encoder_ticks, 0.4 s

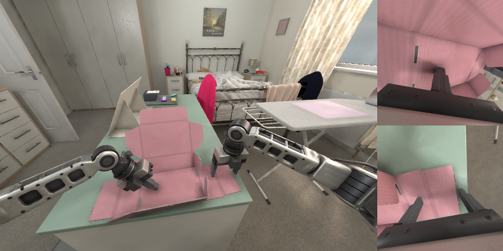R joints 52 45 -56 104 68 -97 47, 436 -202 28, 2 7 -100, 5 -100 -7, 88. L joints 54 44 -69 105 83 -64 55, 420 73 16, 3 -54 -84, 3 -84 54, 0. Torso joints 364. Base. Head -8 32. Camera 127 -13 459, 84 -12 -53, -14 -99 0
2643,2557,1409,3235,2816,944,2582,88,2664,2545,1268,3244,2987,1319,2669,0,364,0,0,2048,1957,2413

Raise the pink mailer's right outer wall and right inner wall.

2637,2536,1394,3212,2806,942,2577,80,2659,2539,1261,3231,2981,1321,2664,1,363,0,0,2048,1957,2413
